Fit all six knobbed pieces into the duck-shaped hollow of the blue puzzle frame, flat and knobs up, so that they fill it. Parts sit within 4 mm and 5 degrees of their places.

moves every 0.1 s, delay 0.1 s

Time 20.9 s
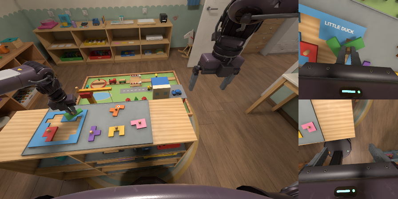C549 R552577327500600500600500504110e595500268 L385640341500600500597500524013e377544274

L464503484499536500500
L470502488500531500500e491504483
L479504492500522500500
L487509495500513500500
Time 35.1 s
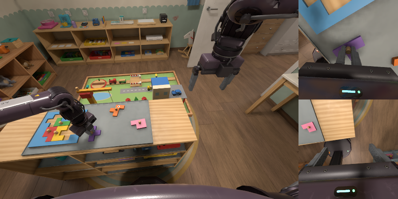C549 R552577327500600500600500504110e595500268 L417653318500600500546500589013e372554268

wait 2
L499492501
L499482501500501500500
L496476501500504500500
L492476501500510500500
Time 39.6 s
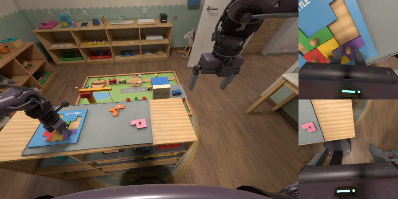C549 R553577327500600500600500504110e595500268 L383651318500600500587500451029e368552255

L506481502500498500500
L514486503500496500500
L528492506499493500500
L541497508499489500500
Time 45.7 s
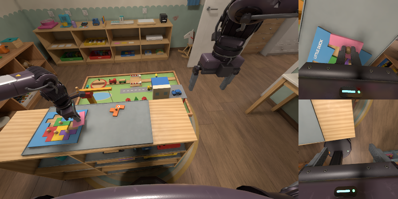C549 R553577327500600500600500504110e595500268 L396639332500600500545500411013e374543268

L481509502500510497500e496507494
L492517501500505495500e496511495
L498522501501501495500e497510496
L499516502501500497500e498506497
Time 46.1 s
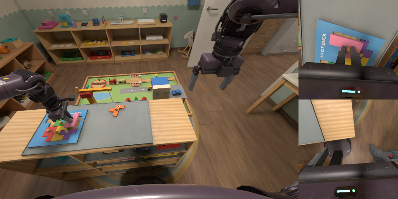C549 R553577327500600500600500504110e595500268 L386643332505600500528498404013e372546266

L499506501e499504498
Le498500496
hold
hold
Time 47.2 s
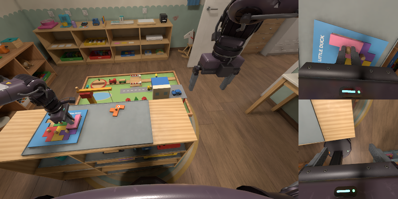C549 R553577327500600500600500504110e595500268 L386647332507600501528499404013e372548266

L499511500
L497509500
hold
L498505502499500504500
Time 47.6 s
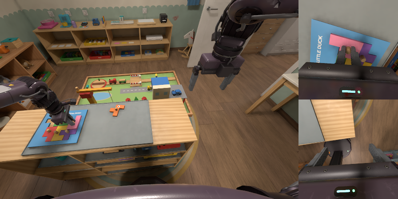C549 R553577327500600500600500504110e595500268 L386649332507600501528499404013e372549266

L500508503499500507500
L500507502500500506500
L499504502500500502500
hold
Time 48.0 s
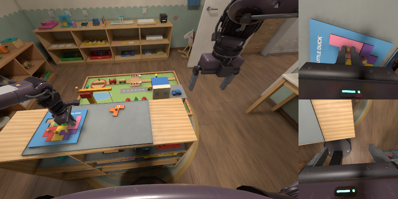C549 R553577327500600500600500504110e595500268 L386651332500600500528500404013e373549268

L499502501
hold
L499502501500500500516
hold
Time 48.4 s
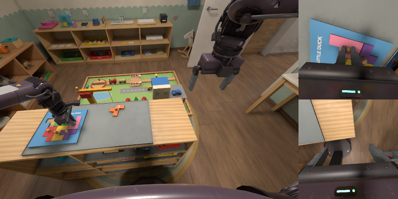C549 R552577327500600500600500504110e595500268 L386651332500600500528500404013e373549269

hold
hold
hold
hold
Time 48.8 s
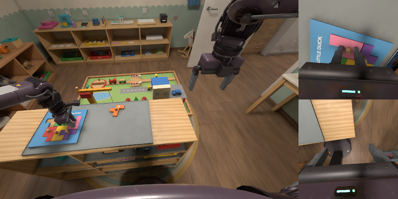C549 R553577327500600500600500504110e595500268 L386651332500600500528500404029e373549268

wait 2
L499492501
L500482502
L504481504
L511486506500499500500
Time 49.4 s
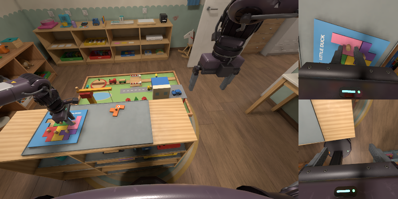C549 R553577327500600500600500504110e595500268 L387646332500600500528500404029e373548267

L523492512500497500500
L533497517499495500500
L543500521499494500500
L549501524500493500500e523494532
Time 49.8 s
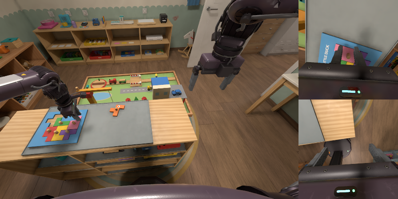C549 R553577327500600500600500504110e595500268 L399642338500600500533500406029e376546273

L551502524500493499500
L551501524500493499500
L551502523500493500500
L550502523500494500500
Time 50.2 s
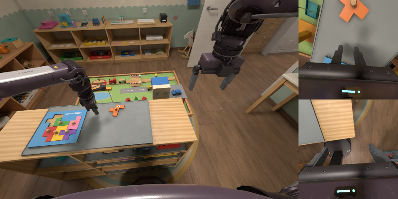C549 R552576327500600500600500504110e595500268 L422641348500600500544500410029e387545287

L545502522500495499500
L538503519500495499500
L526509513500496500500
L515514508
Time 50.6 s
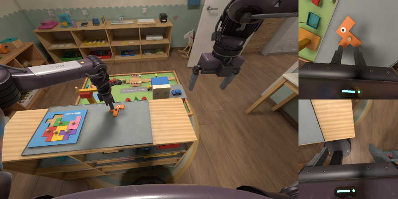C549 R552577327500600500600500504110e594500268 L441642356500600500551500414029e401547298

L506511504
hold
hold
hold
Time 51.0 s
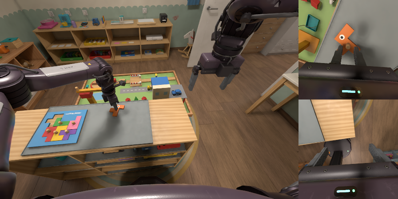C549 R552576327500600500600500504110e594500268 L444645357500600500552500414029e405549301

L499502501
hold
L499507501
L498516501
L498519501500500500493
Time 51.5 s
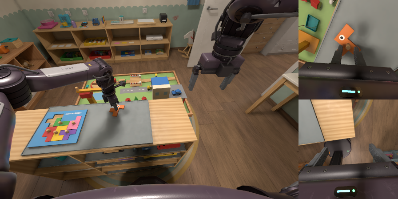C549 R552576327500600500600500504110e594500268 L444647357500600500552500414029e405550301

L499516501
L500511501
hold
L499502501
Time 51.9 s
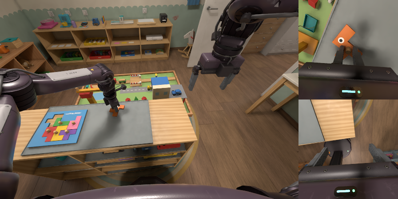C549 R552576327500600500600500504110e594500268 L444653357500600500552500414022e406553301

L499502501500500500478
hold
hold
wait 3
L499492501
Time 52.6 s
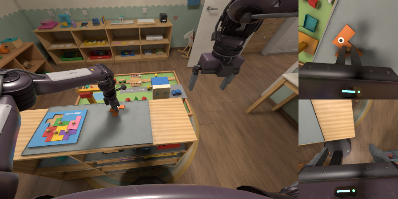C549 R552576327500600500600500504110e594500268 L443653357500600500552500414013e406553301

L498482501
L493476500
L485476497500499500500
L472482495500498500500
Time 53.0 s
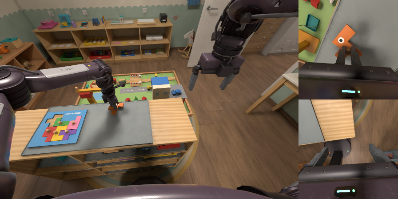C549 R552577327500600500600500504110e594500268 L442645357500600500552500414013e404550300

L459490493499498500500
L448497491499497500500e473493480
L442500490500497499500e472494477
L440502488500497500500e473496475
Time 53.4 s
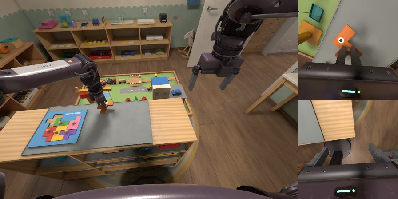C549 R552577327500600500600500504110e594500268 L425640354500600500555500416013e393546293

L439502488500496500500e476499476
L439502488499496500500e479497476
L439502489499497500500
L439502489500497500500
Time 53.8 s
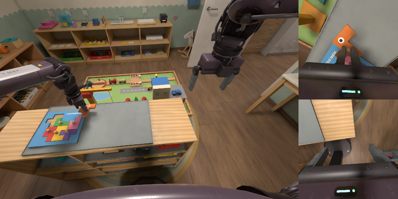C549 R552577327500600500600500504110e595500268 L399640348500600500559500419013e382545282

L439502489500496500500
L439502488500496500500
L440502489500497501500
L446502490500497501500
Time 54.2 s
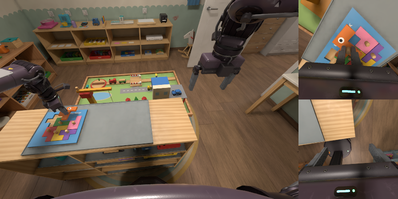C549 R553576327500600500600500504110e595500268 L372639343501600500563500423013e377547274

L454503492500497500500
L468505496501498500500
L481509499503499499500
L491517501504500498500
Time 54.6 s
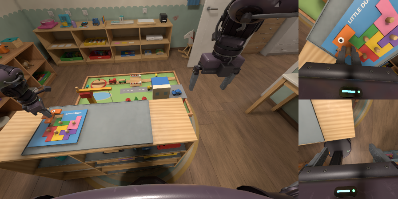C549 R553576327500600500600500504110e595500268 L353640339501600501566500425013e376548274

L497522502505500498500
L498516502
hold
hold
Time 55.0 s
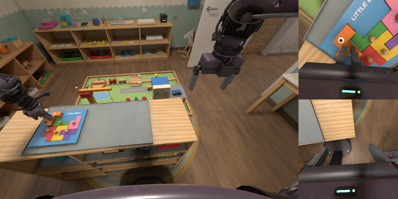C549 R553576327500600500600500504110e595500268 L351647338503600507566503425013e375552271

L499502502
L499503502
L500506502499499500500
L501509502498499501500
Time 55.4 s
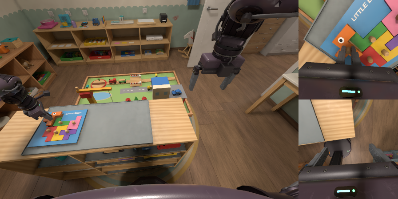C549 R553576327500600500600500504110e595500268 L351647339503600507566504425013e374552271

L500508501
L499505499500500500500
L498506499501500499500
L498507500502500499500
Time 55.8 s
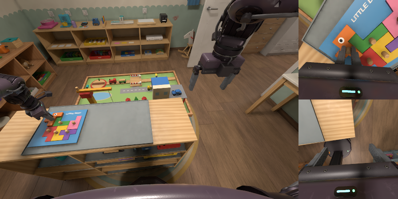C549 R553577327500600500600500504110e595500268 L351648339502600506567503426013e375552272

L497507500
L496507499499500500500
L497509500496500502500
L498512501493500503500
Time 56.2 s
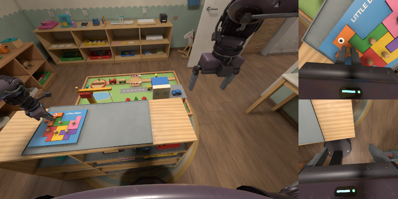C549 R552577327500600500600500504110e595500268 L351648339503600507567503426013e375553272

L498512501494501502500
L498511501497501501500
L498511501
hold
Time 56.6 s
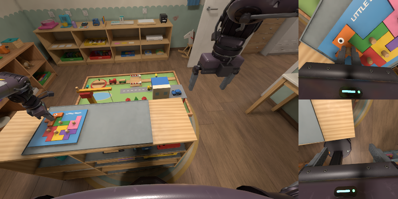C549 R552577327500600500600500504110e594500269 L351649339501600500567500426013e378553278

L498510501499500501500
L497503503495501502500
L496496504492502504500
L496494504
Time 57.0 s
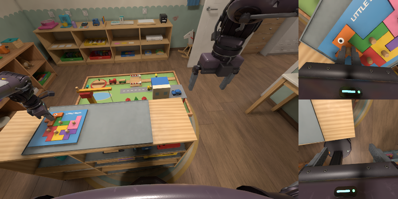C549 R552576327500600500600500504110e594500269 L351649339499600497566499425013e380554280

L498497502498500501500
hold
hold
hold
